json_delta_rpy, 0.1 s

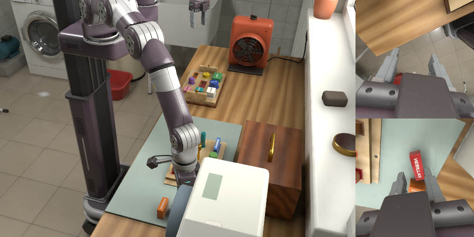R 453 -516 931, 0 1 -100, 46 -89 -1, 37. L 234 468 1062, 0 -1 -100, -58 -82 1, 60. Base. Camera 636 -1183 1722, -23 77 -60, 95 30 1

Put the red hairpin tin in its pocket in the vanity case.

{"right": {"position": {"x": 0.0, "y": -1.8, "z": -4.3}, "rotation": {"roll": 0.0, "pitch": 0.1, "yaw": 0.5}}}
